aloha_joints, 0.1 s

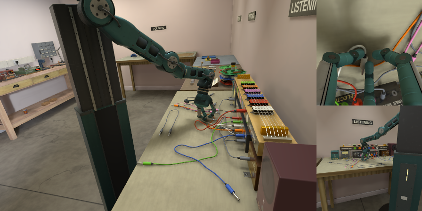R joints -84 45 28 -4 -97 -10, 133 501 19, -2 28 -96, -8 96 28, 18, tips 0 -20 151, 13 8 150, -15 9 151. Torso joints 811. Base. Camera 763 -252 505, -77 52 -38, 59 80 -10
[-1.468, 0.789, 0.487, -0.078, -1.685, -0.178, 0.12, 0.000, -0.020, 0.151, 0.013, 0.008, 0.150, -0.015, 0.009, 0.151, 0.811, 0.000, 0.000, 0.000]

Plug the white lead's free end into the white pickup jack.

[-1.424, 0.779, 0.503, 0.121, -1.693, 0.083, 0.09, 0.000, -0.017, 0.150, 0.013, 0.007, 0.150, -0.012, 0.007, 0.150, 0.811, 0.000, 0.000, 0.000]
